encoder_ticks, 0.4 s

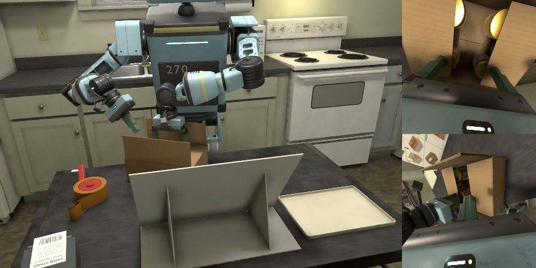R joints 26 54 -17 133 70 -68 61, 388 -199 937, 32 59 -74, -15 -74 -65, 0. L joints 97 1 -101 91 -103 79 -107, 387 -73 858, 1 0 -100, -33 -94 0, 110. Torso joints 466. Base. Camera 1468 48 1362, -92 0 -39, 1 100 -3
2348,2663,1856,3564,2840,1273,2745,0,3149,2059,900,3078,879,2950,828,110,466,0,0,2048

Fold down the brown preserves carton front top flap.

2401,2648,1872,3500,2758,1376,2580,0,3147,2061,900,3079,878,2947,829,110,465,0,0,2048
